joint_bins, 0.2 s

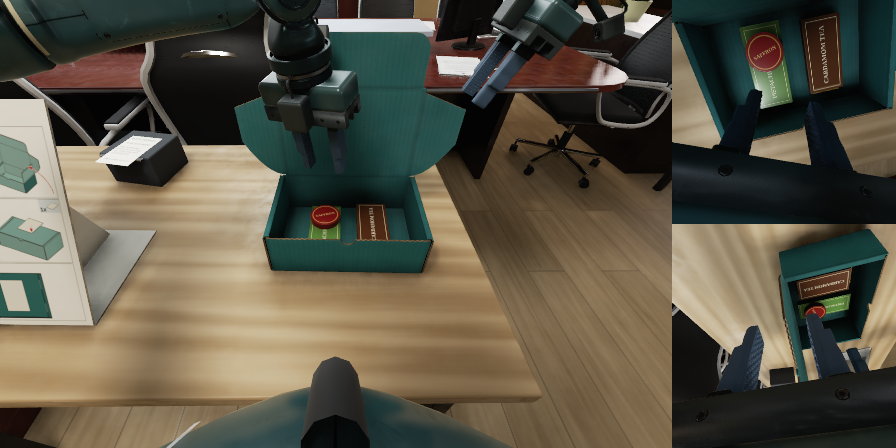R joints 111 37 -92 58 -57 96 -61, 567 -215 235, 1 43 -90, -100 2 1, 40. L joints 110 20 -93 88 106 -85 43, 480 16 168, 11 -15 -98, -43 -90 9, 40. Torso joints 265. Base. Head 0 44. Camera 112 0 396, 72 0 -69, 0 -100 0

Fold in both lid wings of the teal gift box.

128 128 128 127 128 128 128 93 125 167 142 152 133 133 72 92 127 128 128 128 128 128
